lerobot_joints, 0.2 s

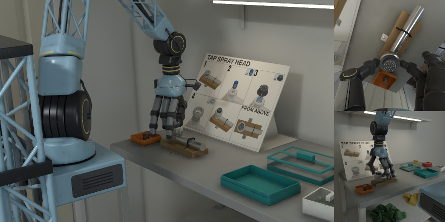R joints -53 24 -33 123 21 39 156, 540 220 81, 0 0 -100, -87 -50 0, 53, tips 0 -38 176, 30 94 176, 0 38 178, -30 95 176. Torso joints 469. Camera -428 -1311 628, 51 82 -27, 84 -54 -5
{"j1.pos": -52.9, "j2.pos": 23.9, "j3.pos": -33.3, "j4.pos": 122.5, "j5.pos": 20.7, "j6.pos": 38.8, "j7.pos": 155.7, "grip.pos": 35, "thumb_x.pos": 0.0, "thumb_y.pos": -38.3, "thumb_z.pos": 176.0, "index_x.pos": 30.3, "index_y.pos": 94.4, "index_z.pos": 176.3, "middle_x.pos": 0.0, "middle_y.pos": 37.9, "middle_z.pos": 178.0, "ring_x.pos": -30.3, "ring_y.pos": 94.5, "ring_z.pos": 176.1, "t1.pos": 468.8}

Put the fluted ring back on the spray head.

{"j1.pos": -54.1, "j2.pos": 24.3, "j3.pos": -34.8, "j4.pos": 122.6, "j5.pos": 21.8, "j6.pos": 38.9, "j7.pos": 161.1, "grip.pos": 35, "thumb_x.pos": 0.0, "thumb_y.pos": -39.4, "thumb_z.pos": 176.1, "index_x.pos": 30.3, "index_y.pos": 94.4, "index_z.pos": 176.7, "middle_x.pos": 0.0, "middle_y.pos": 38.6, "middle_z.pos": 178.0, "ring_x.pos": -30.3, "ring_y.pos": 95.6, "ring_z.pos": 176.1, "t1.pos": 468.8}
